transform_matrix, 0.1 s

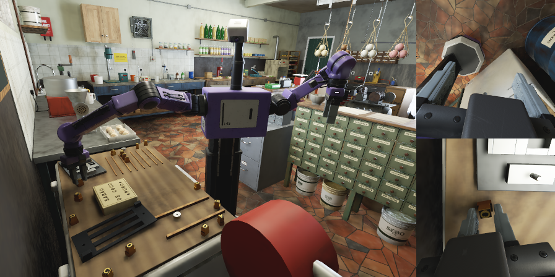R 262 -737 46, -1 0 -100, -73 68 0, 28. L 400 290 338, 1 0 -100, 87 -50 1, 94. Base. Camera 1165 -367 562, -92 19 -36, 19 98 3
right matrix: -0.679 -0.734 -0.006 0.262 -0.734 0.679 0.000 -0.737 0.004 0.004 -1.000 0.046; gripper: 0.028
left matrix: 0.499 0.867 0.006 0.400 0.867 -0.499 -0.003 0.290 0.000 0.006 -1.000 0.338; gripper: 0.094
base: 0.000 0.000 0.000

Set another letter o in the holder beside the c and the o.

right matrix: -0.680 -0.733 -0.006 0.262 -0.733 0.680 -0.001 -0.737 0.005 0.004 -1.000 0.042
